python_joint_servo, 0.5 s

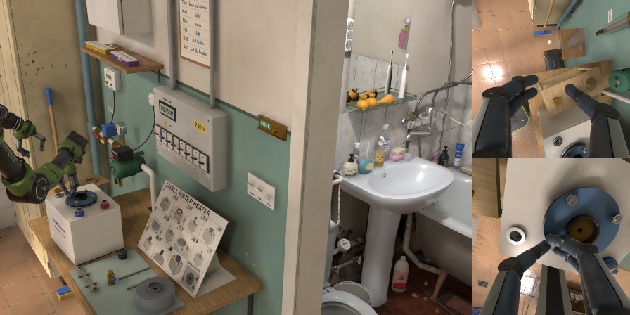R joints -32 26 73 38 -87 109, 523 138 237, 0 -1 -100, 28 -96 1, 0, tips 0 -10 145, 12 1 144, -12 11 147. L joints 33 6 111 37 -75 121, 550 440 322, 31 14 -94, 87 -44 22, 42, tips 0 30 146, 12 -28 146, -12 -29 147. Torso joints 841. Base. Camera -408 -1610 1207, 68 62 -40, 67 -74 1
right.servo_j([-0.565, 0.462, 1.269, 0.657, -1.519, 1.895])
right.gripper.move(0.000)
right.move_thumb(0.000, -0.010, 0.145)
right.move_index(0.012, 0.001, 0.144)
right.move_middle(-0.012, 0.011, 0.147)
left.servo_j([0.573, 0.106, 1.939, 0.642, -1.315, 2.106])
left.gripper.move(0.042)
left.move_thumb(0.000, 0.030, 0.146)
left.move_index(0.012, -0.028, 0.146)
left.move_middle(-0.012, -0.029, 0.147)
torso.move(0.841)
base.move(0.000, 0.000, 0.000)

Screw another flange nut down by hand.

right.servo_j([-0.650, 0.328, 1.475, 0.170, -1.121, 2.878])
right.move_thumb(0.000, -0.002, 0.141)
right.move_index(0.012, 0.003, 0.144)
right.move_middle(-0.012, 0.002, 0.144)
left.servo_j([0.571, 0.107, 1.937, 0.640, -1.314, 2.107])
left.move_thumb(0.000, 0.030, 0.145)
left.move_index(0.012, -0.029, 0.146)
